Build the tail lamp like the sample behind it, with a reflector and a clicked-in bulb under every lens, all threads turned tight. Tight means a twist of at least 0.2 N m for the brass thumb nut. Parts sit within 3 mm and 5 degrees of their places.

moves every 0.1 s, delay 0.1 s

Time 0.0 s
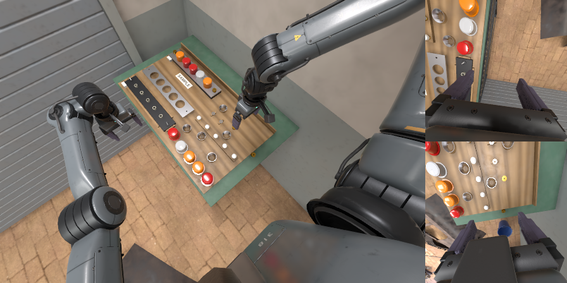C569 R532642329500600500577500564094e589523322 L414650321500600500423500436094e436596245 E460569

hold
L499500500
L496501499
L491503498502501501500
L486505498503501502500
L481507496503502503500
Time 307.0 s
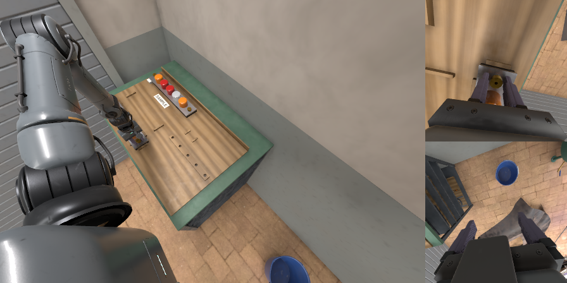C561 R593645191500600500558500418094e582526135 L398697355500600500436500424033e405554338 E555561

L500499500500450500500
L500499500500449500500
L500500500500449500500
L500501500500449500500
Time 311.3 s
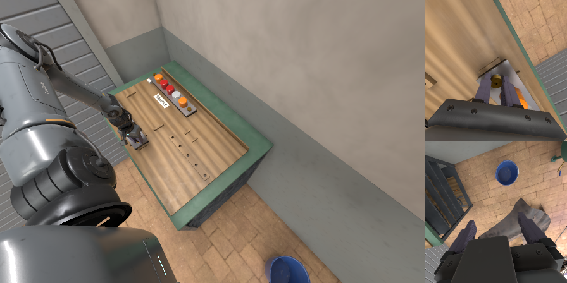C561 R593645191500600500558500418094e582526135 L398697354500600500402500518025e392556330 E555561

L500500500500551500500
L500500500500551500500
L500500500500552500500
L500500500500551500500
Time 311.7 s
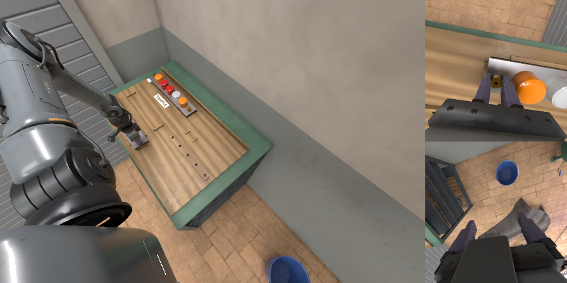C561 R593645191500600500558500418094e582526135 L398697354500600500443500582025e394555331 E555561

L500500500500551500500
L500500500500551500500
L500500500500551500500e500500500
L500500500500551500500
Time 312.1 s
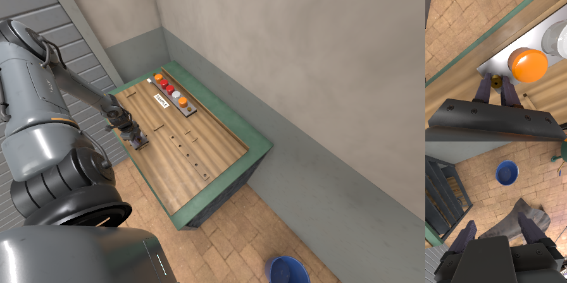C561 R593645191500600500558500418094e582526135 L398697354500600500518500598025e395555332 E555561

L500500500500551500500
L500500500500551500500
L500500500500551500500
L500500500500551500500
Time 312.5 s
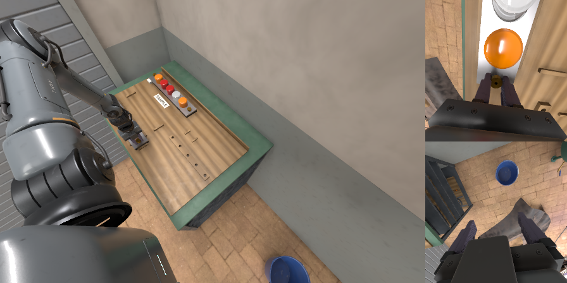C561 R593645191500600500558500418094e582526135 L398697354500600500582500557025e396555333 E555561

L500500500501551500500
L500500500500551500500
L500500500500551500500
L500500500500551500500
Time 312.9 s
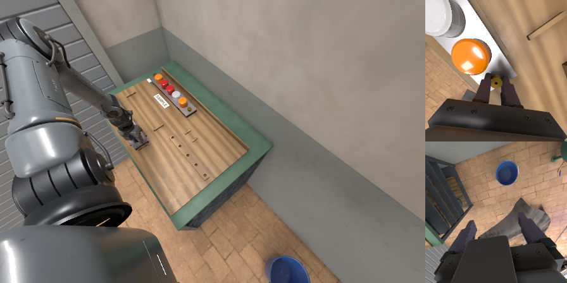C561 R593645191500600500558500418094e582526135 L398697354500600500598500482025e398554334 E555561

L500500500500551500500
L500500500500551500500
L500500500500552500500
L500500500500551500500
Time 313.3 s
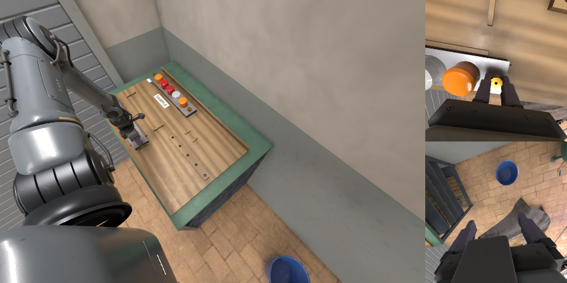C561 R593645191500600500558500418094e582526135 L398697354500600500557500418025e400554335 E555561

L500500500500551500500
L500500500500551500500
L500500500500551500500
L500500500500551500500
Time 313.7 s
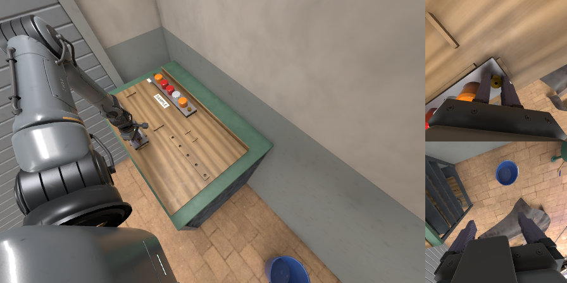C561 R593645191500600500558500418094e582526135 L398698354500600500482500402025e403554337 E555561

L500500500500547500510
L500500500500529500508
L500500500500510500500
hold
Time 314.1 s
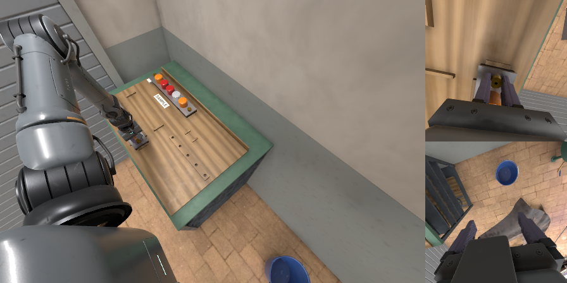C561 R593645191500600500558500418094e582526135 L398698354500600500427500432025e405554338 E555561

hold
L500500500500500500500
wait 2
L500500500500478500500
L500500500500456500500
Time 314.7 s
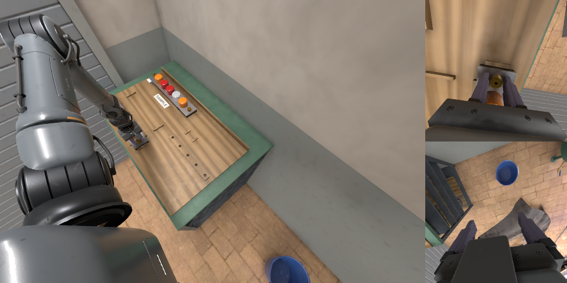C561 R593645191500600500558500418094e582526135 L398698354500600500425500433033e405554338 E555561

L500500500500450500500
L500500500500449500500
L499500500500449500500
L499500500500449500500
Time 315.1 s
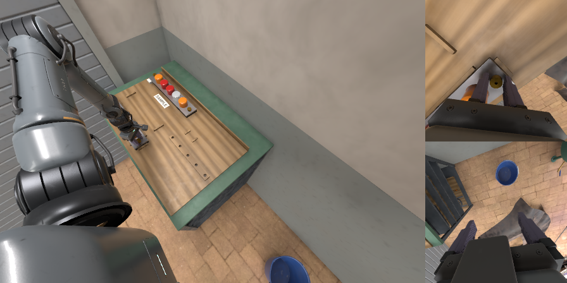C561 R593645191500600500558500418094e582526135 L398697355500600500488500401033e402554336 E555561

L500500500500449500500
L500500500500449500500
L500500500500449500500
L500500500500449500500
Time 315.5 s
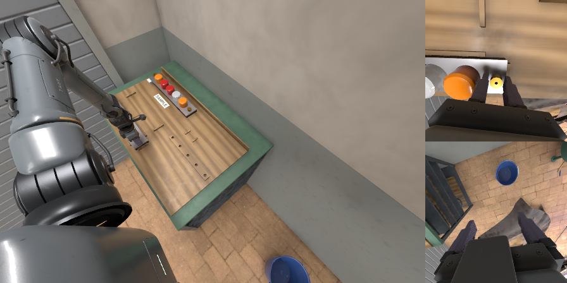C561 R593645191500600500558500418094e582526135 L398697355500600500562500422033e400554335 E555561

L500500500500449500500
L500500500500449500500
L500500500500449500500
L500500500500449500500
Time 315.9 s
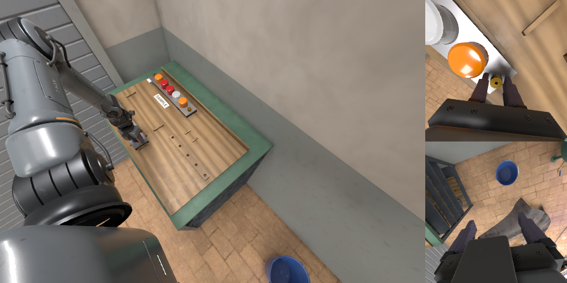C561 R593645191500600500558500418094e582526135 L398698354500600500599500489033e398554334 E555561

L500500500500449500500
L500500500500449500500
L500500500500449500500
L500500500500450500500
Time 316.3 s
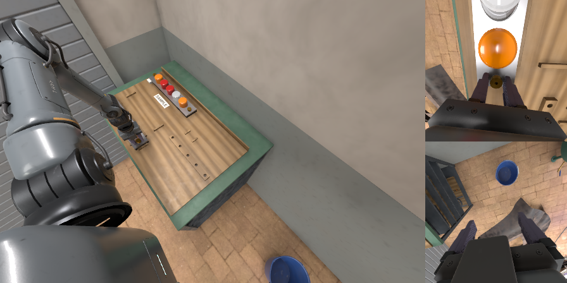C561 R593645191500600500558500418094e582526135 L398697355500600500578499563033e396555333 E555561

L501500500500450500500
L500500499499449500500
L500500499499449500500
L500500500500449500500
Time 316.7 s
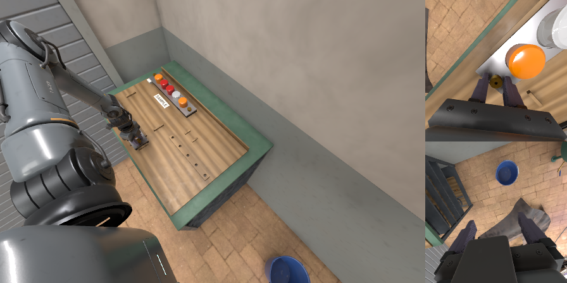C561 R593645191500600500558500418094e582526135 L398697354500600500512500599033e395555332 E555561

L500500501500449500500
L500500500500449500500
L500500500500449500500
L500500500500449500500
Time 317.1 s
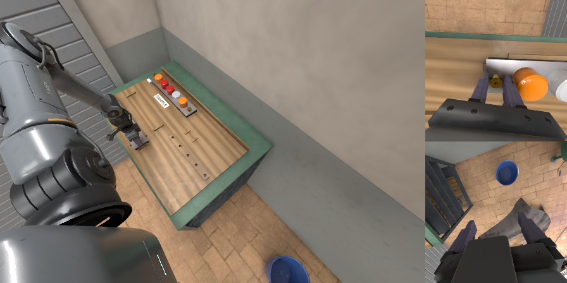C561 R593645191500600500558500418094e582526135 L398697355500600500438500578033e393556331 E555561

L500500500500449500500
L500500500500449500500
L500500500500449500500
L500500500500453500500
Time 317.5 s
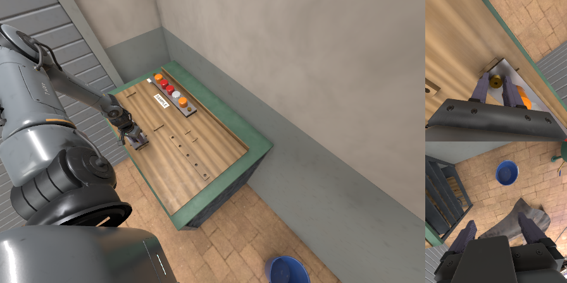C561 R593645191500600500558500418094e582526135 L398697354500600500401500511033e392556330 E555561

L500500500500471500500
L500500500500490500500
L500500500
L500500500500500500485
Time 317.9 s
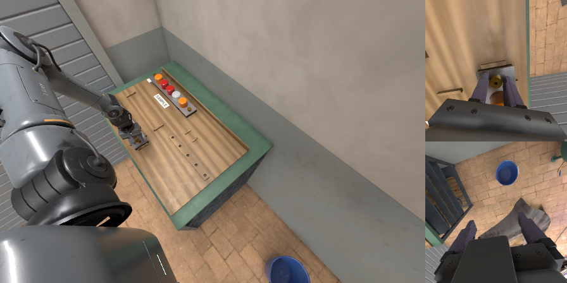C561 R593645191500600500558500418094e582526135 L398698354500600500406500466033e391556329 E555561

hold
hold
hold
hold
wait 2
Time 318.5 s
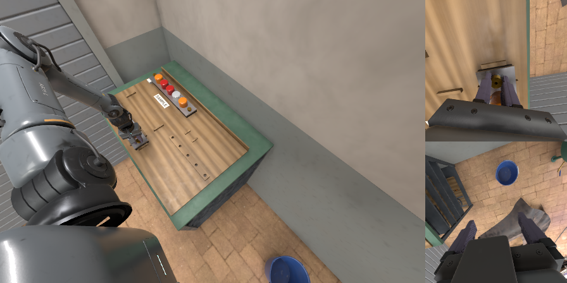C561 R593645191500600500558500418094e582526135 L398698354500600500406500466023e391556329 E555561

hold
L500500500500522500500
L500500500500544500500
L500500500500550500500
L500500500500551500500
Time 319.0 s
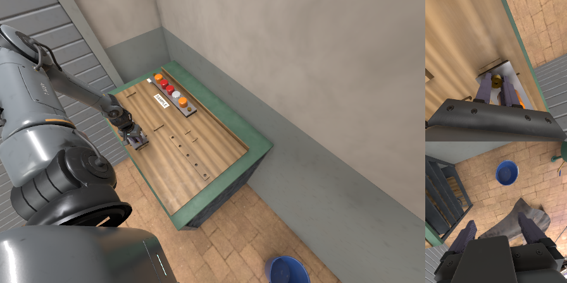C561 R593645191500600500558500418094e582526135 L398698354500600500400500508023e392556330 E555561

L500500500500551500500
L500500500500551500500
L500500500500551500500
L500500500500551500500
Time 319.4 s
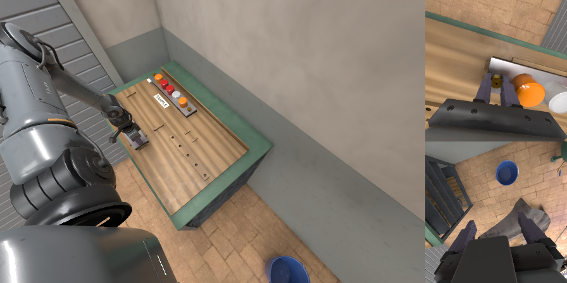C561 R593645191500600500558500418094e582526135 L398698354500600500435500576023e393556331 E555561

L500500500500551500500
L500500500500551500500
L500500500500551500500
L500500500500551500500
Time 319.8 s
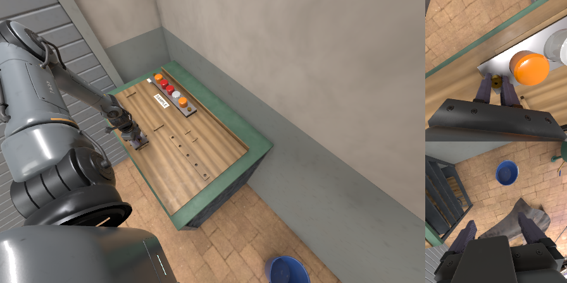C561 R593645191500600500558500418094e582526135 L398698354500600500508500600023e395555332 E555561

L500500500500551500500
L500500500500551501500
L500500500500551501500
L500500500500551500500
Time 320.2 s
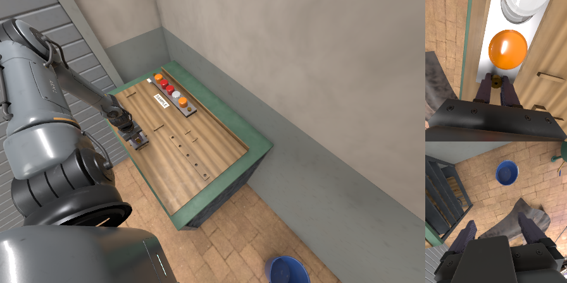C561 R593645191500600500558500418094e582526135 L398698354500600500576500565023e397555333 E555561

L500500500500552500500
L500500500500551500500
L500500500500551500500e500500500
L500500500500551500500
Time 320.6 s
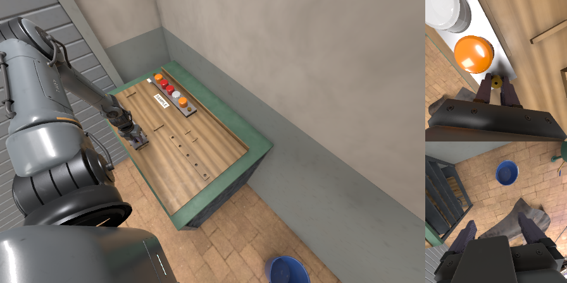C561 R593645191500600500558500418094e582526135 L398698354500600500600500492023e398554334 E555561

L500500500500551500500
L500500500500551500500
L500500500500551500500
L500500500500551500500
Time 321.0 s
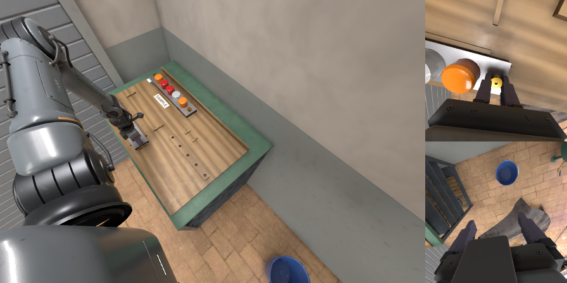C561 R593645191500600500558500418094e582526135 L398698354500600500565500424023e399554335 E555561

L500500500500551500500
L500500500500551500500
L500500500500551500500
L500500500500552500500
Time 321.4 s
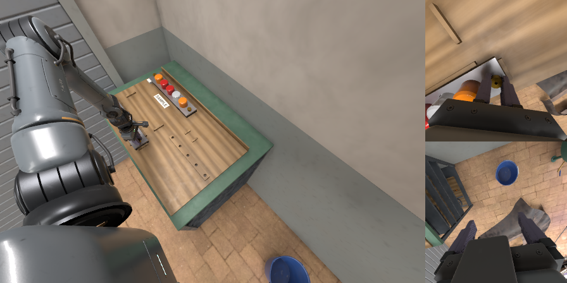C561 R593645191500600500558500418094e582526135 L398698354500600500492500400023e402554336 E555561

L500500500500551500500
L500500500500547500510
L500500500500529500500
L500500500500510500500
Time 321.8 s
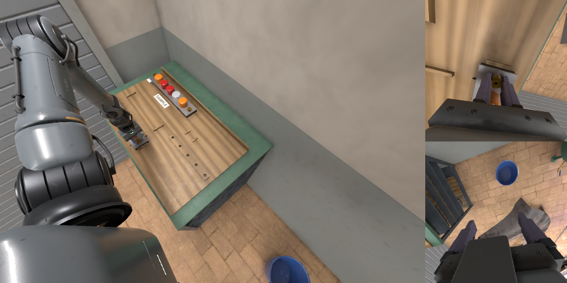C561 R593645191500600500558500418094e582526135 L398698354500600500428500430023e404554337 E555561

hold
hold
hold
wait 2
L500500500500479500500
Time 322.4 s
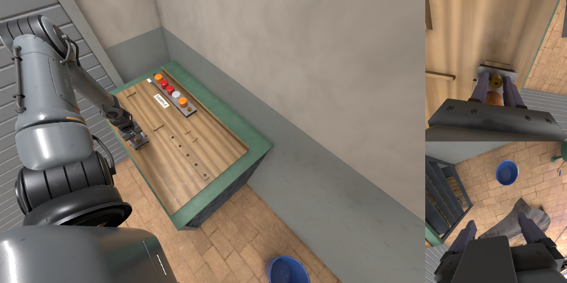C561 R593645191500600500558500418094e582526135 L398698354500600500426500433033e405554338 E555561

L500500500500457500500
L500500500500449500500
L500500500500449500500
L500500500500449500500
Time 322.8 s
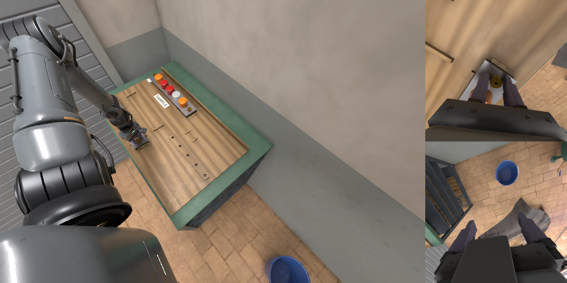C561 R593645191500600500558500418094e582526135 L398698355500600500469500405033e403554337 E555561

L499500500500449500500
L500500500500449500500
L500500500500449500500
L500500500500449500500
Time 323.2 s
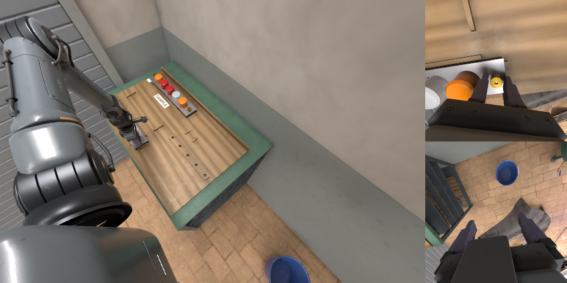C561 R593645191500600500558500418094e582526135 L398698355500600500546500411033e400554335 E555561

L500500500500449500500
L500500500500449501500
L500500500500449501500
L500500500500449500500
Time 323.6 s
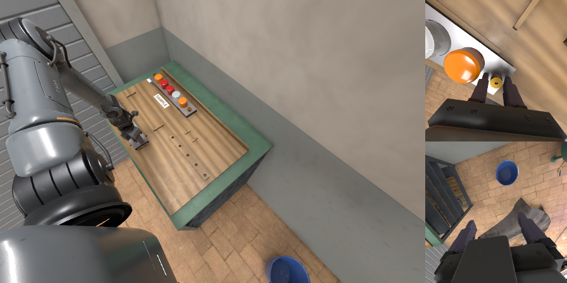C561 R593645191500600500558500418094e582526135 L398698354500600500595500470033e398555334 E555561

L500500500500449500500
L500500500500449500500
L500500500500450500500
L500500500500449500500
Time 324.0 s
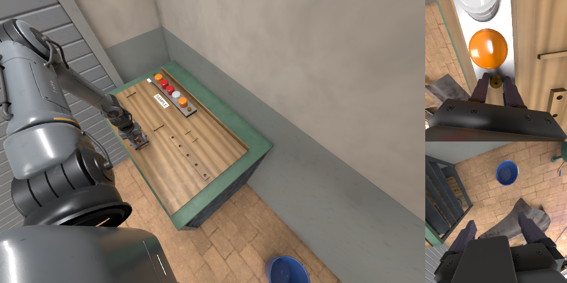C561 R593645191500600500558500418094e582526135 L398698354500600500589500546033e396555333 E555561

L500500500500449500500
L500500500500449500500
L500501500500449500500
L500500500500449500500
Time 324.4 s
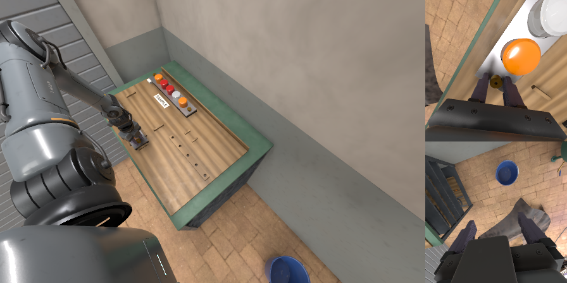C561 R593645191500600500558500418094e582526135 L398698354500600500530500595033e395555332 E555561

L500500500500449500500
L500500500500449500500
L500500500500450500500
L500500500500449500500
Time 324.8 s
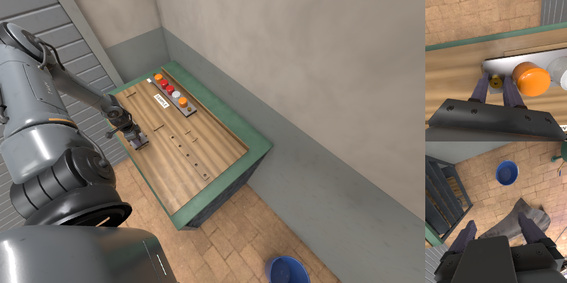C561 R593645191500600500558500418094e582526135 L398698355500600500454500589033e393556331 E555561

L500500500500449500500
L500500500500449500500
L500500500500449500500
L500500500500449500500
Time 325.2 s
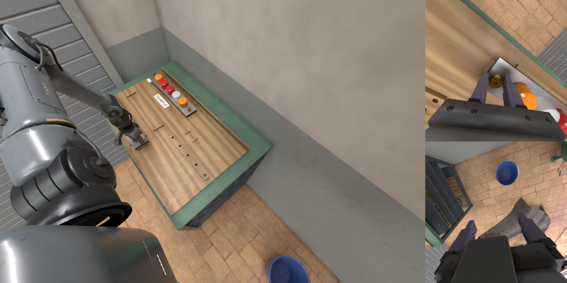C561 R593645191500600500558500418094e582526135 L398698355500600500405500530033e392556330 E555561

L500500500500453500500
L500500500500471500500
L500500500500490500500
hold
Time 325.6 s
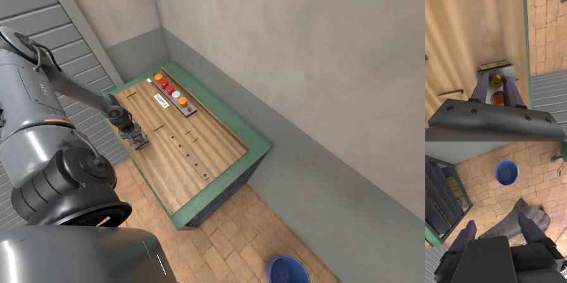C561 R593645191500600500558500418094e582526135 L398698354500600500406500467033e391557330 E555561

L500500500500500500485
hold
hold
hold
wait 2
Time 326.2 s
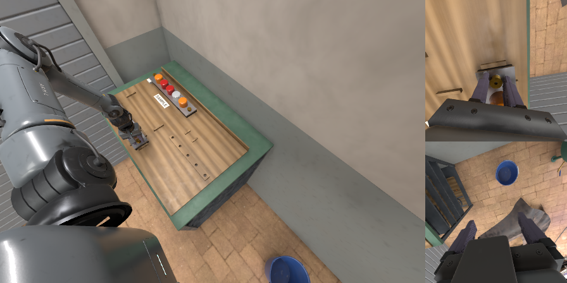C561 R593645191500600500558500418094e582526135 L398698354500600500406500466025e391557330 E555561

hold
hold
L500500500500522500500
L500500500500544500500
L500500500500551500500
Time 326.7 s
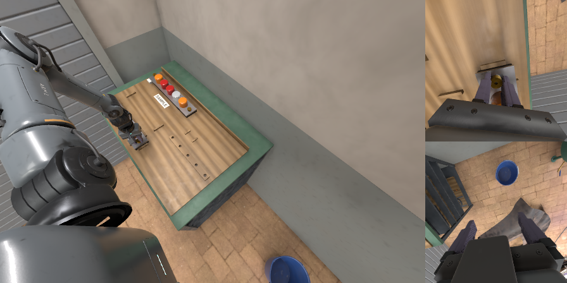C561 R593645191500600500558500418094e582526135 L398698354500600500402500479025e391557330 E555561

L500500500500551500500
L500500500500551500500
L500500500500551500500
L500500500500551500500
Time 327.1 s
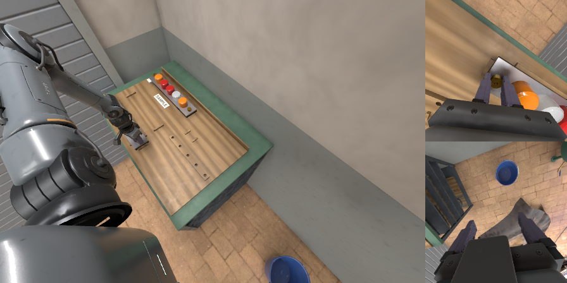C561 R593645191500600500558500418094e582526135 L398698354500600500416500554025e393556331 E555561

L500500500500551500500
L500500500500551500500
L500500500500551500500
L500500500500551500500
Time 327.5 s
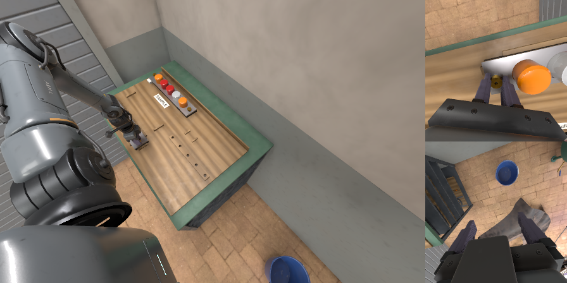C561 R593645191500600500558500418094e582526135 L398698354500600500479500598025e394556332 E555561

L500500500500551500500
L500500500500551500500
L500500500500551500500
L500500500500551500500
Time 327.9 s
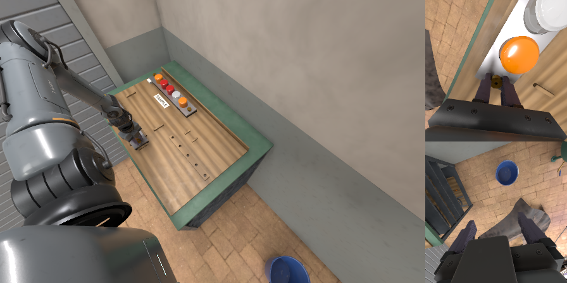C561 R593645191500600500558500418094e582526135 L398698354500600500554500584025e396555333 E555561

L500500500500551500500
L500500500500551500500
L500500500500551500500
L500500500500551500500
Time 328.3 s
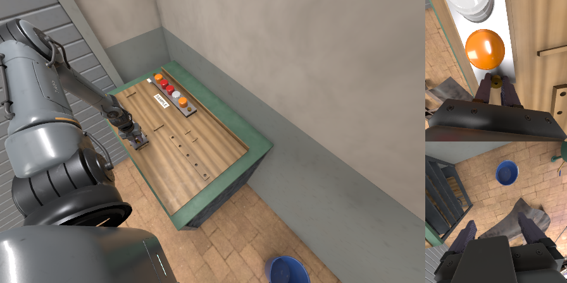C561 R593645191500600500558500418094e582526135 L398698354500600500598500521025e398555334 E555561

L500500500500551500500
L500500500500551500500
L500500500500552500500e502499501
L500500500500552500500
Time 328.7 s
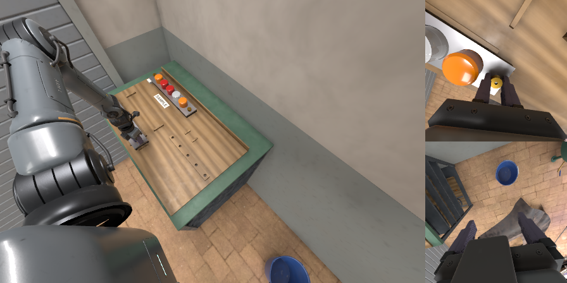C561 R593645191500600500558500418094e582526135 L398698354500600500584500446025e400555335 E555561

L500500500500551500500
L500500500500551500500
L500500500500551500500
L500500500500551500500
